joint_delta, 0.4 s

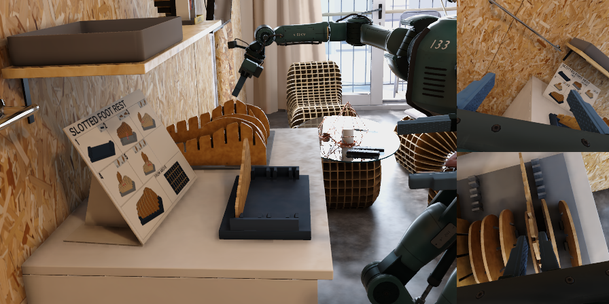R joints 116 79 -117 77 -89 61 9, 522 -581 182, 47 -9 -88, -18 -98 0, 18. L joints -9 32 69 119 -86 74 -12, 354 508 298, 97 -23 -7, -19 -92 35, 110. Torso joints 312. Base. Camera 646 1229 546, -4 -95 -30, -100 6 -5

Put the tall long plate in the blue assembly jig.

R456475493466519448491500 B500500500
